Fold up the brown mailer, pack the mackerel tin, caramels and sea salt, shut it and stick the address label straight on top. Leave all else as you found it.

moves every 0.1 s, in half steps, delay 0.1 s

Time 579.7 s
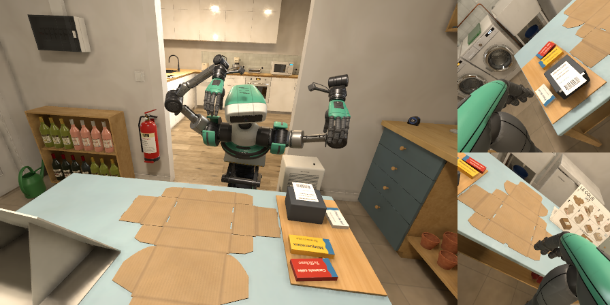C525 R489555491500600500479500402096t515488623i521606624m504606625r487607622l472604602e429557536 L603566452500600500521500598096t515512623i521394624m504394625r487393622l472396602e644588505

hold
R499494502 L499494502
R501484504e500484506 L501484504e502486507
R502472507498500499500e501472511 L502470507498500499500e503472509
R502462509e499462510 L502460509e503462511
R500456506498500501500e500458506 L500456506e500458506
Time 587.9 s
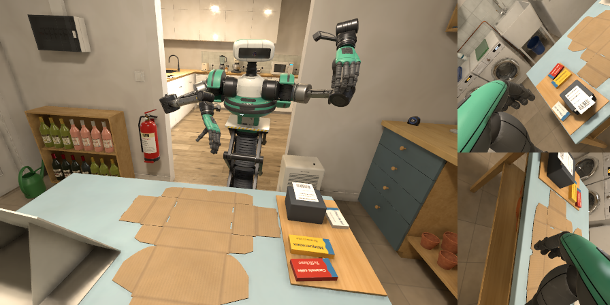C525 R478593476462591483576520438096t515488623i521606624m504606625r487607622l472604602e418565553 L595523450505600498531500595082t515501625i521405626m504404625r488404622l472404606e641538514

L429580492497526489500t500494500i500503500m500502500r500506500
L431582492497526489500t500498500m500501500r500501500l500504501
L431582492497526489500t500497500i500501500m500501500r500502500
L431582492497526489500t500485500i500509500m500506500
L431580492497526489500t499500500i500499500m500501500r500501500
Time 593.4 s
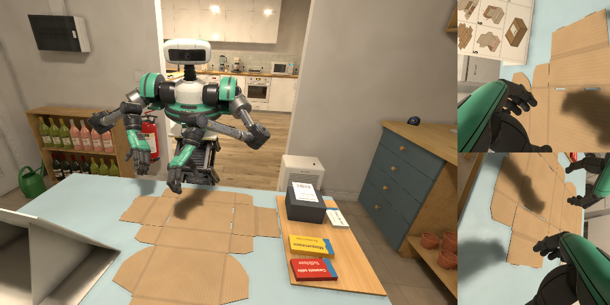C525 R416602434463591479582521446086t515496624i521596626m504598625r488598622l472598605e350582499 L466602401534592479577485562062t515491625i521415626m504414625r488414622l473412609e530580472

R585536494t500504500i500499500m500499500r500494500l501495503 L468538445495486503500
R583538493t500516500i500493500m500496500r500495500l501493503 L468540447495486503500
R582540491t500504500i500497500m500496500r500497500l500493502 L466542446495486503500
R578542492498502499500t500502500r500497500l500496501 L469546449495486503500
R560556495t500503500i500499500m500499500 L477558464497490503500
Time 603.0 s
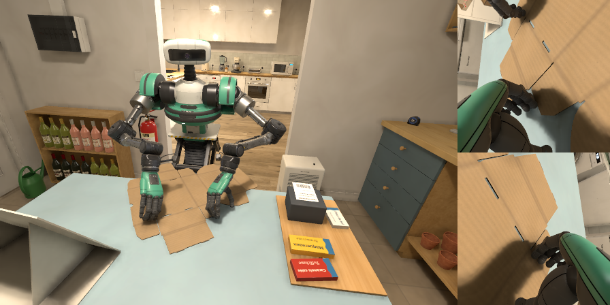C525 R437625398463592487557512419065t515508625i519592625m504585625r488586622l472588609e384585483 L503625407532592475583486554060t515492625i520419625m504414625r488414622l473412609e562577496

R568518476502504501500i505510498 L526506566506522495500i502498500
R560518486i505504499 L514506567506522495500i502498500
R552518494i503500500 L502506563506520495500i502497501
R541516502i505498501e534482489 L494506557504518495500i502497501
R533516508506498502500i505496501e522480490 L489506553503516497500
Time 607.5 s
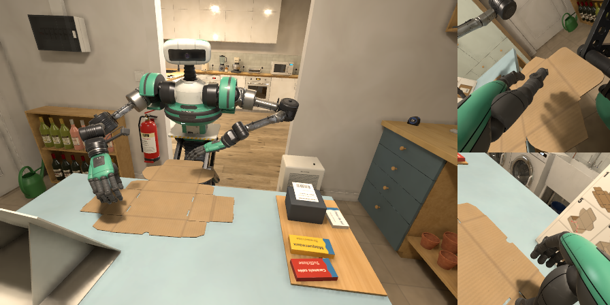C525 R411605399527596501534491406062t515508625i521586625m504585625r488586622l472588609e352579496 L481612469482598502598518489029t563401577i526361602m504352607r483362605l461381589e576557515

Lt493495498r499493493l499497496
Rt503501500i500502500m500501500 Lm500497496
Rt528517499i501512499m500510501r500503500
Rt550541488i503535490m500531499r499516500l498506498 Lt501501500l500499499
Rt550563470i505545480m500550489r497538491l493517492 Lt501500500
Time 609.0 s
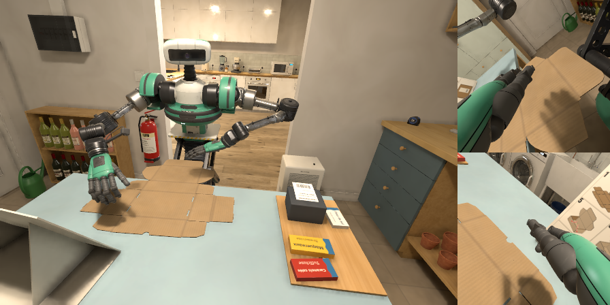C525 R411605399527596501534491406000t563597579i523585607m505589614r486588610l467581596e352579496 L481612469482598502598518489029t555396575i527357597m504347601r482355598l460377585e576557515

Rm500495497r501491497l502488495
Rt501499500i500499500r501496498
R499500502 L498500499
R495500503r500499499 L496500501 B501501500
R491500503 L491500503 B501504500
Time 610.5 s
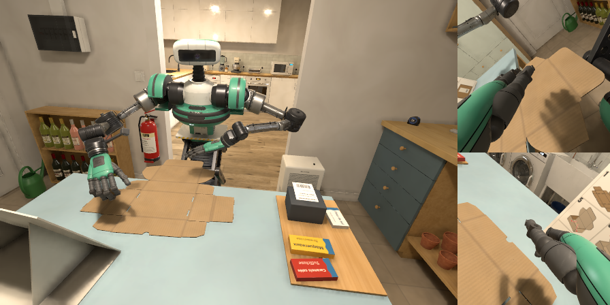C525 R410605399527596501534491406000t564596579i523580605m505584611r487579606l469569591e359578499 L481612469482598502598518489029t555396575i527357597m504347601r482355598l460377585e585569504

R475500507 L475498507 B502513500
R477500506 L477498506 B502511500
R480500505 L482500505 B502509500
R484500504 L486500504 B501507500
R491500503 L491498503 B501505500
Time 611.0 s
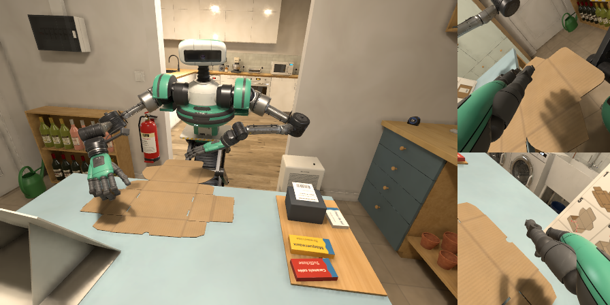C525 R410605399527596501534491406000t564596579i523580605m505584611r487579606l469569591e362578500 L481612469482598502598518489029t555396575i527357597m504347601r482355598l460377585e587572499

R495498503 L495498503
hold
R498500499
hold
hold
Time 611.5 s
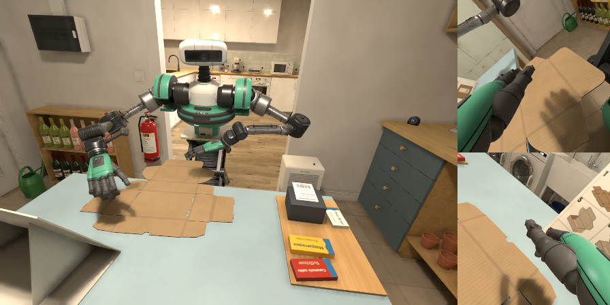C525 R410605399527596501534491406000t564596579i523580605m505584611r487579606l469569591e362578500 L480612469482598502598518489029t555396575i527357597m504347601r482355598l460377585e587573499

hold
R496500501 L498500501 B500501500
R489500501 L489500501 B500504500
R485500502 L485498502 B500507500
R482498503 L482498503 B500510500
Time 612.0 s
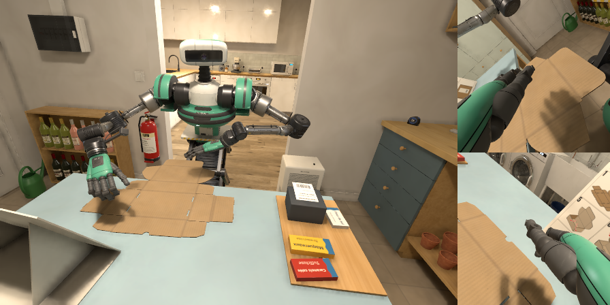C525 R410605399527596501534491406000t564596579i523580605m505584611r487579606l469569591e363578500 L480612469482598502598518489029t555396575i527357597m504347601r482355598l460377585e588574497

R478498504 L478500504 B500512500
R476500503 L474500503 B500514500
R476500503 L474500503 B500513500
R479500502 L479498502 B500512500
R480500503 L483498501 B500509501
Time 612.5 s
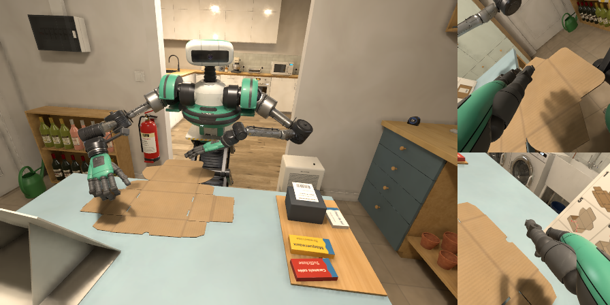C525 R410605399527596501534491406000t564596579i523580605m505584611r487579606l469569591e368577501 L481612469482598502598518489029t555396575i527357597m504347601r482355598l460377585e590579492

R487500502 L487498502 B500506500
hold
R496500501
hold
hold
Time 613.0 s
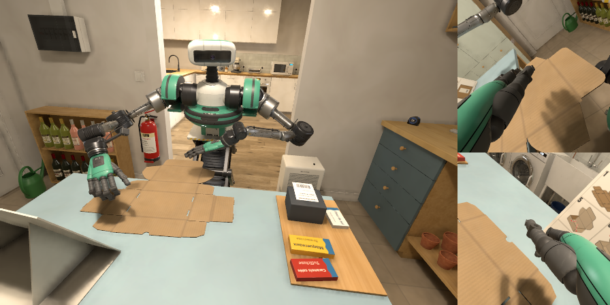C525 R410605399527596501534491406000t564596579i523580605m505584611r487579606l469569591e369577502 L480612469482598502598518489029t555396575i527357597m504347601r482355598l460377585e590580491

hold
R533504466505502497500 L493522508486502498500
R566508432512504493500 L485546516470506495500
R581512417515506492500 L482552520464506494500
R573520421516506494500 L481550522464506496500
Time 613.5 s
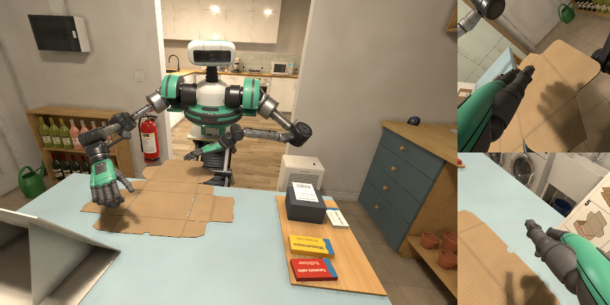C525 R421607388531595507532497405000t564596579i523580605m505584611r487579606l469569591e381577488 L478619471486598486598512484029t555396575i527357597m504347601r482355598l460377585e589583493

R551550446521506494500 L480548525466508496500
R529576473525504493500 L482546524468506497500
R511566491523504494500 L487542515478504498500
R505536497515502498500 L496540505
R501520498510500501500 L499538502
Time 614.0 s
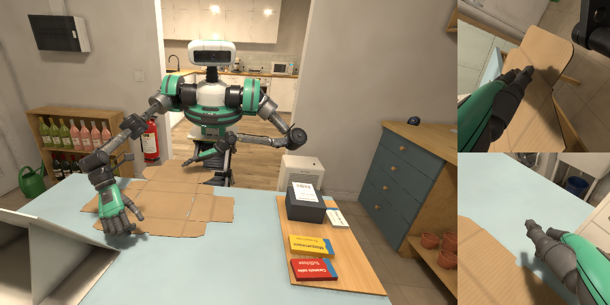C525 R429621381537590525529514405000t564596579i523580605m505584611r487579606l469569591e399573475 L474632474487593465597505477029t555396575i527357597m504347601r482355598l460377585e586590497

R500520500510500501500 L502536501
R500518500510502501500 L500538500
R500516500510502501500 L500536500
R502510501506500502500 L499522502
Lm501499500
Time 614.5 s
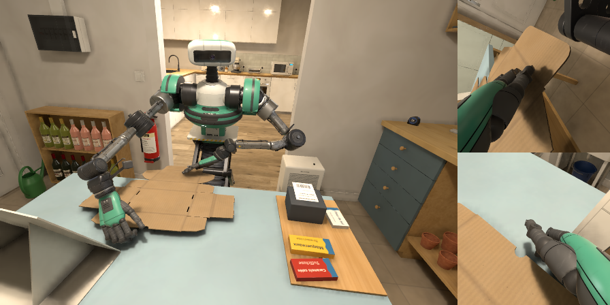C525 R429625381536587532528523407000t564596579i523580605m505584611r487579606l469569591e407568471 L474641474487593465597505477030t555396575i526356596m504347601r482355598l460377585e586592499

hold
Lm501501501
hold
Lm500501501
L501506498
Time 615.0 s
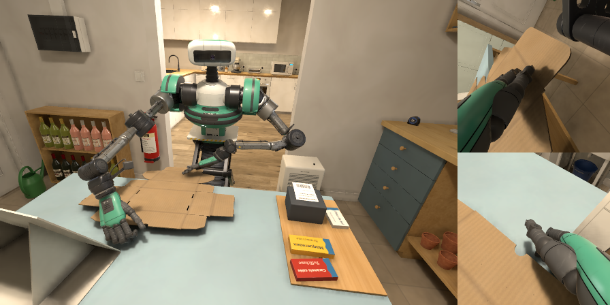C525 R429625381536588532528523407000t564596579i523580605m505584611r487579606l469569591e407568471 L474641474487593465597505477030t555396575i527356597m504346601r482355598l460377585e586592499

R499500502 L501510498
R499500516 L500508500
R500498535
R501498546 Lm500501502
R502498544 L499498502m500502502
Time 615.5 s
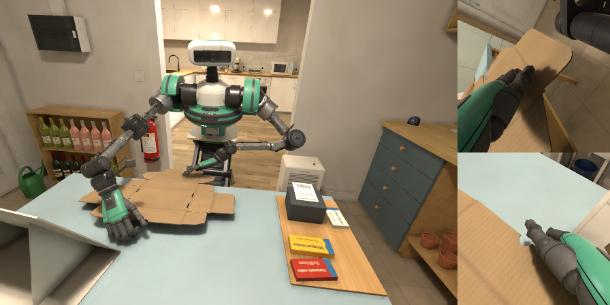C525 R429625387536588532528522407000t564596579i523580605m505584611r487579606l469569591e396576478 L474642474487593465597505477030t555396575i527356597m504346601r482355598l460377585e586592500

R502498528 L502486501m500501501
R501500511 L502476499m501502502
R501500502 L501470498m501501500
R501500502 L500468500502500501500m500500499
L505466504516496503500
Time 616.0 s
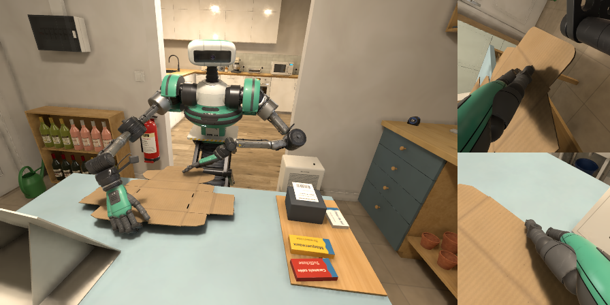C525 R429625391536588532528523407000t564596579i523580605m505584611r487579606l469569591e392579481 L475636474487593465597505477029t555396575i527357597m505348603r482355598l460377585e586591498

L510466507528490504500
L513464506534488506500m500499500
L512464503534486506500
L511468493532480505500
L508472481527476506500
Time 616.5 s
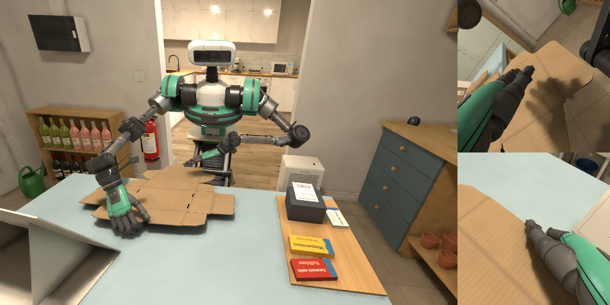C525 R429625391536588532528523407000t564596579i523580605m505584611r487579606l469569591e392579481 L477627476484598491599515493030t555396575i527357597m504346602r482355598l460377585e590586497

L503476468519470506500
L500482458512466503500
L497488453506464502500
L496490449502462501500
L495492446500462500500
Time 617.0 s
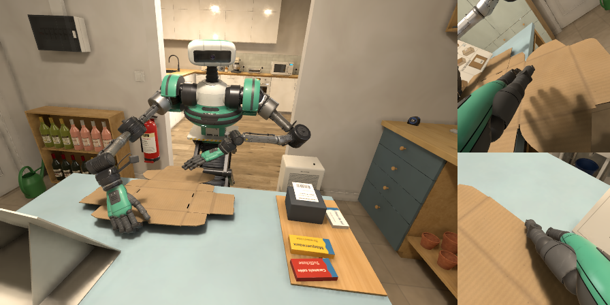C525 R429625391536588532528523407000t564596579i523580605m505584611r487579606l469569591e392579481 L477623465483598496595517526030t555396575i527357597m504346602r482355598l460377585e589586497

L493494446498464499500
L491498447498464499500
L489506447498462499500
L485514445498462499500
L480522446498462499500
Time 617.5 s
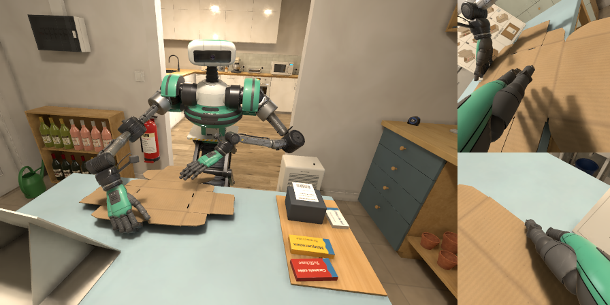C525 R429625391536588532528523407000t564596579i523580605m505584611r487579606l469569591e392579481 L475623450485598490580517557030t555396575i527357597m504346602r482355598l460377585e581595495

L478530446498464499500e448538491
Re494496500 L479536450498466499500e450534494
R499500504495500503500 L486538469498478499500e466524502
R500502506489500503500 L495540490
R500504508487498502500 L499538502
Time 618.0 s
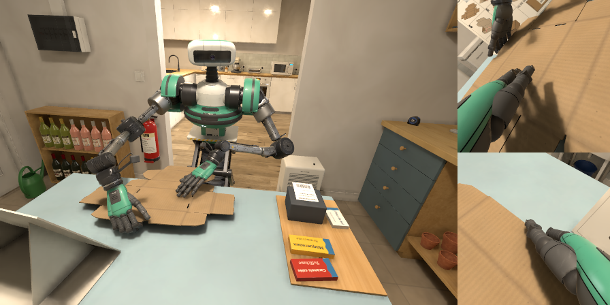C525 R429626392535589529528519406000t564596579i523580605m505584611r487579606l469569591e390580483 L471633439488598487564517574030t555396575i527357597m504346601r482355598l460377585e571602495

R500502508489498503500 L501540502m500500499
R502502509489498503500 L499542502
R502504509486498504500 L501544502m500503503r500501501
R503502509486498504500 L501550502m500502503
R503502509489498503500 L501552502
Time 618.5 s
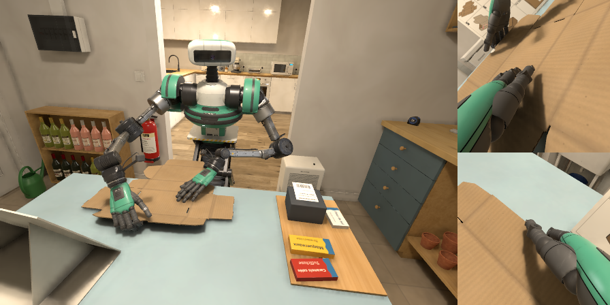C525 R429627394531593519528510405000t564596579i522581605m505584611r487579606l469569591e385583489 L470641439486597483564523573034t555396575i527353592m504342595r482352593l460377585e571604499

Ri502498499 L501542502m500504506r500504505
R502502501496498499500 Li501506508m501506509r501505506
R502502499498498499500 L502532501i501507509m501508511r501508510
Li501508510m501511513r501509511l500502502
R502500499496498499500i501497500 Lm501513515r501510512l500502503
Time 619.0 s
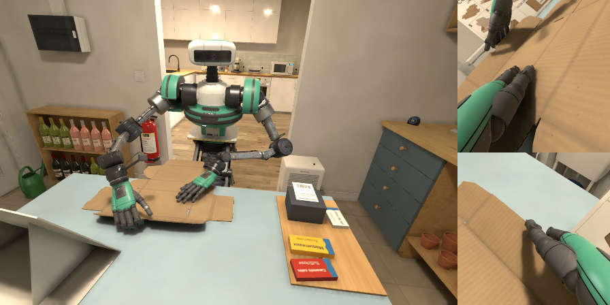C525 R429627394531594516528507404000t564596579i523581604m505584611r487579606l469569591e384584490 L470642439483596479563527573035t555396574i526352591m504340594r482351591l460376584e572605501

R496496499485500495500 Lr502510512
R492490500475502493500 Li502508509m501511513r502509510
R490480512478500496500 Li502508510m501512513r502509511l500502502
R495470526487500496500i500498500 Li501509510m501512514r501510511
R499468537492500498500 Li501509510m501513515r501510512
